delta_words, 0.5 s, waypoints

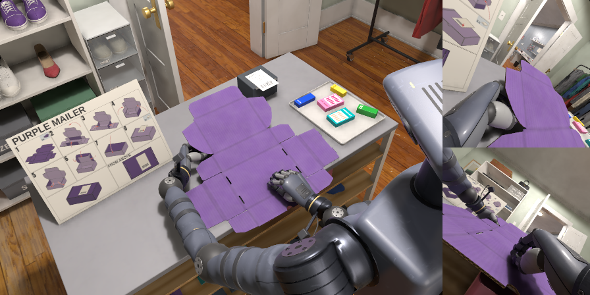R 82 972 732, -54 61 58, -41 -80 44, 0, tips 15 49 121, 21 58 126, 4 57 125, -12 57 122, -28 59 109. L -123 937 883, 80 27 53, 54 3 -84, 4, tips 14 -38 124, 21 -56 125, 4 -56 125, -13 -57 122, -28 -59 109. Base. Camera 988, -6 73 68, 100 8 0

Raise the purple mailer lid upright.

R left 4 down 7 away 6 tipnear 5 cw 2 tipright 4 open 20t501471506i500498499m500500500l500500500 L left 1 away 1 tipaway 0 open 1t502501500i500500500m500500500r500500500l500499500 B500500500
